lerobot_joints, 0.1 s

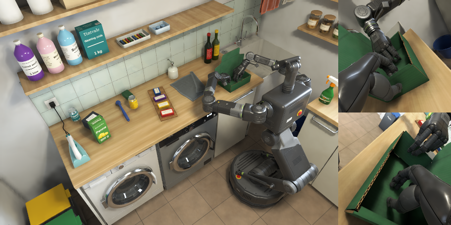R joints 72 38 -60 80 98 -78 -56, 536 -150 18, 7 0 -100, 0 100 0, 24, tips 15 27 124, 24 66 125, 6 67 125, -10 40 66, -22 39 60. L joints 88 32 -85 84 120 -47 -52, 526 1 57, 10 -29 -95, -3 96 -29, 14, tips 16 -31 123, 23 -59 124, 6 -60 123, -10 -42 58, -21 -41 52. Torso joints 264. Base. Camera -590 1220 1401, 61 -35 -72, -56 -82 -8
{"right_j1.pos": 72.3, "right_j2.pos": 37.8, "right_j3.pos": -59.6, "right_j4.pos": 79.5, "right_j5.pos": 98.1, "right_j6.pos": -78.2, "right_j7.pos": -56.4, "right_grip.pos": 25, "right_thumb_x.pos": 15.2, "right_thumb_y.pos": 27.3, "right_thumb_z.pos": 124.0, "right_index_x.pos": 23.5, "right_index_y.pos": 66.3, "right_index_z.pos": 125.2, "right_middle_x.pos": 5.9, "right_middle_y.pos": 67.1, "right_middle_z.pos": 125.2, "right_ring_x.pos": -9.9, "right_ring_y.pos": 40.3, "right_ring_z.pos": 65.9, "right_little_x.pos": -21.7, "right_little_y.pos": 39.3, "right_little_z.pos": 59.6, "left_j1.pos": 87.5, "left_j2.pos": 32.0, "left_j3.pos": -85.3, "left_j4.pos": 83.7, "left_j5.pos": 120.3, "left_j6.pos": -47.3, "left_j7.pos": -52.0, "left_grip.pos": 14, "left_thumb_x.pos": 16.0, "left_thumb_y.pos": -30.7, "left_thumb_z.pos": 123.1, "left_index_x.pos": 23.3, "left_index_y.pos": -59.4, "left_index_z.pos": 123.6, "left_middle_x.pos": 5.7, "left_middle_y.pos": -59.6, "left_middle_z.pos": 123.0, "left_ring_x.pos": -9.8, "left_ring_y.pos": -42.3, "left_ring_z.pos": 57.9, "left_little_x.pos": -21.2, "left_little_y.pos": -41.3, "left_little_z.pos": 52.3, "t1.pos": 264.0, "forward.pos": 0.0, "left.pos": 0.0, "turn_left.pos": 0.0}

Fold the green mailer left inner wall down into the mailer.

{"right_j1.pos": 71.8, "right_j2.pos": 37.6, "right_j3.pos": -60.2, "right_j4.pos": 79.6, "right_j5.pos": 97.4, "right_j6.pos": -77.9, "right_j7.pos": -56.4, "right_grip.pos": 33, "right_thumb_x.pos": 15.3, "right_thumb_y.pos": 27.1, "right_thumb_z.pos": 124.1, "right_index_x.pos": 25.5, "right_index_y.pos": 80.3, "right_index_z.pos": 127.2, "right_middle_x.pos": 5.9, "right_middle_y.pos": 67.3, "right_middle_z.pos": 125.2, "right_ring_x.pos": -9.9, "right_ring_y.pos": 40.3, "right_ring_z.pos": 66.0, "right_little_x.pos": -21.5, "right_little_y.pos": 39.3, "right_little_z.pos": 59.8, "left_j1.pos": 85.0, "left_j2.pos": 31.9, "left_j3.pos": -83.1, "left_j4.pos": 82.4, "left_j5.pos": 122.4, "left_j6.pos": -48.2, "left_j7.pos": -57.0, "left_grip.pos": 0, "left_thumb_x.pos": 19.0, "left_thumb_y.pos": -58.6, "left_thumb_z.pos": 112.1, "left_index_x.pos": 21.3, "left_index_y.pos": -49.4, "left_index_z.pos": 120.6, "left_middle_x.pos": 5.7, "left_middle_y.pos": -50.6, "left_middle_z.pos": 119.1, "left_ring_x.pos": -9.8, "left_ring_y.pos": -42.4, "left_ring_z.pos": 57.3, "left_little_x.pos": -20.8, "left_little_y.pos": -41.4, "left_little_z.pos": 52.2, "t1.pos": 263.5, "forward.pos": 0.0, "left.pos": 0.0, "turn_left.pos": 0.0}
